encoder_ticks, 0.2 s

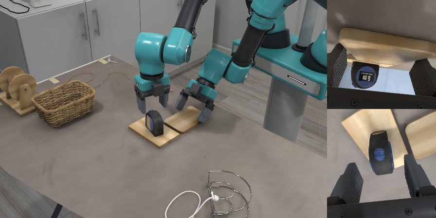R joints -23 69 59 -21 61 -48, 764 43 105, 0 0 -100, -99 12 0, 63. L joints -9 56 124 -141 48 153, 619 53 25, 64 11 -76, -17 99 0, 94. Camera 1273 835 709, -48 -69 -55, -82 57 0
1783,2838,2724,1810,2745,1501,63,1940,2690,3460,440,2595,3791,94

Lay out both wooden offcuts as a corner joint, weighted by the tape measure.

1796,2779,2782,1808,2743,1489,94,1937,2682,3463,445,2591,3787,94
